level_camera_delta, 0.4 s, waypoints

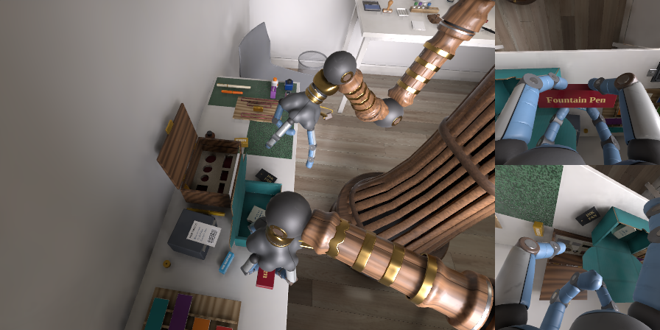R 78 641 550, -54 83 -12, -41 -39 -82, 70, tips 0 -45 179, 139 0 161, 0 45 179, 26 0 114. L 43 706 190, -7 100 1, 57 5 -82, 63, tips 0 42 178, 41 1 177, -1 -41 177, -42 -1 178. Base. Camera 831, -2 82 57, 100 2 0

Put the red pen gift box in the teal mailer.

R500501501500500500501t500500500i501500499m500501501r500500500 L490504660500498500485t500493498i490496497m505509497r512507496 B500500500
